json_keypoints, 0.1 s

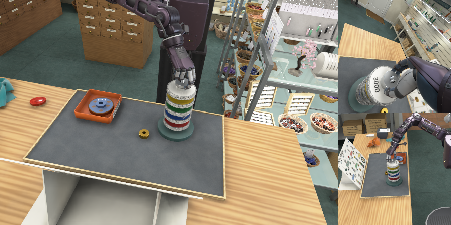R 535 29 225, -1 0 -100, 70 71 0, 40, tips 13 12 104, 21 65 105, 5 65 105, -9 36 47, -18 35 43. Base. Camera 1192 36 661, -75 -4 -66, -14 99 10
{"arm": {"points": [535.6, 28.8, 344.6, 513.6, 7.7, 224.7, 556.1, 50.6, 224.6], "thumb": [13.2, 12.1, 104.4], "index": [20.6, 65.2, 105.3], "middle": [5.1, 64.9, 105.4], "ring": [-8.7, 35.7, 46.7], "little": [-18.3, 34.7, 43.2]}, "base": [0.0, 0.0, 0.000]}

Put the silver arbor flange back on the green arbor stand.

{"arm": {"points": [535.2, 28.8, 339.5, 518.5, 12.9, 219.5, 550.5, 45.3, 219.4], "thumb": [13.7, 25.8, 102.6], "index": [18.8, 57.8, 104.4], "middle": [5.1, 58.4, 103.5], "ring": [-9.0, 35.1, 47.1], "little": [-17.7, 33.9, 43.9]}, "base": [0.0, 0.1, 0.000]}
